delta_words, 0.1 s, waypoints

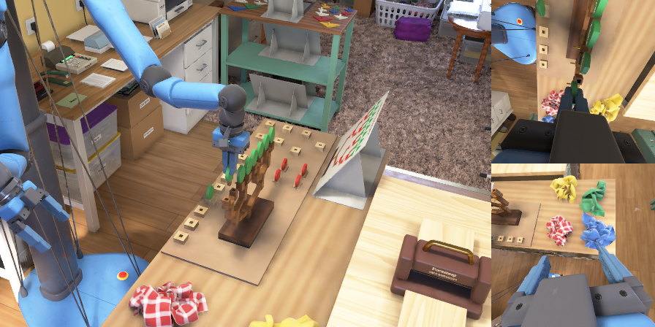R -427 860 901, 62 78 -9, -14 0 -99, 94. L -20 897 1212, -2 100 -6, 92 0 -39, 9. Base. Camera 1204, 2 59 81, 100 -3 0

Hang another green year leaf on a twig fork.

R near 1 tipaway 0 L right 10 down 4 near 3 close 9 B499499500
